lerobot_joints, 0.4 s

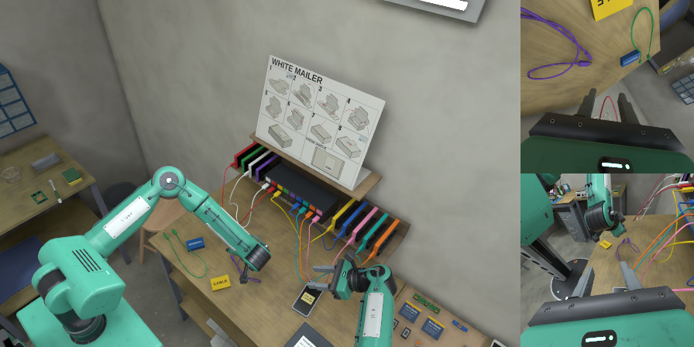R joints 107 52 -114 78 -15 83 -96, 610 -256 250, -30 83 -48, 94 34 0, 51. L joints 109 -1 -125 90 93 -105 113, 577 84 126, 18 77 -61, -59 58 56, 42. Torso joints 531. Base. Camera 72 -541 1256, 52 50 -69, 69 -73 -1
{"right_j1.pos": 107.2, "right_j2.pos": 51.8, "right_j3.pos": -114.2, "right_j4.pos": 78.1, "right_j5.pos": -15.4, "right_j6.pos": 83.2, "right_j7.pos": -95.8, "right_grip.pos": 46, "left_j1.pos": 109.5, "left_j2.pos": -0.9, "left_j3.pos": -125.3, "left_j4.pos": 90.3, "left_j5.pos": 92.5, "left_j6.pos": -105.1, "left_j7.pos": 113.4, "left_grip.pos": 38, "t1.pos": 530.6, "forward.pos": 0.0, "left.pos": 0.0, "turn_left.pos": 0.0}

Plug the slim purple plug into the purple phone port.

{"right_j1.pos": 107.2, "right_j2.pos": 51.8, "right_j3.pos": -114.2, "right_j4.pos": 78.1, "right_j5.pos": -15.4, "right_j6.pos": 83.2, "right_j7.pos": -95.8, "right_grip.pos": 46, "left_j1.pos": 108.9, "left_j2.pos": 2.9, "left_j3.pos": -123.6, "left_j4.pos": 93.1, "left_j5.pos": 93.0, "left_j6.pos": -101.6, "left_j7.pos": 124.1, "left_grip.pos": 38, "t1.pos": 530.6, "forward.pos": 0.1, "left.pos": -0.1, "turn_left.pos": 0.0}
